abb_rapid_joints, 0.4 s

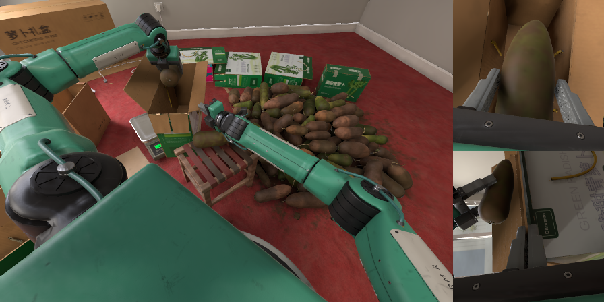R joints 67 -22 -92 59 -155 4 124, 505 484 405, 17 98 -13, 13 -16 -98, 2. L joints 73 88 -69 95 -112 73 46, 555 695 466, 41 32 -85, 61 -79 0, 71. Torso joints 51. Camera 109 47 840, 50 40 -77, 62 -78 0
T_ROB_R: MoveAbsJ [67.1,-22.0,-92.0,59.4,-154.9,4.0,124.4], vmax, fine, tool0;
T_ROB_R: g_MoveTo 1.8;
T_ROB_L: MoveAbsJ [73.5,88.3,-68.7,94.5,-112.2,72.5,46.3], vmax, fine, tool0;
T_ROB_L: g_MoveTo 70.8;
Set_torso [51.4];

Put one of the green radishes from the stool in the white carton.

T_ROB_R: MoveAbsJ [67.1,-22.0,-91.7,59.5,-155.0,4.0,124.3], vmax, fine, tool0;
T_ROB_R: g_MoveTo 0.0;
T_ROB_L: MoveAbsJ [75.5,78.7,-68.6,76.8,-113.5,71.3,38.8], vmax, fine, tool0;
T_ROB_L: g_MoveTo 60.9;
Set_torso [50.5];
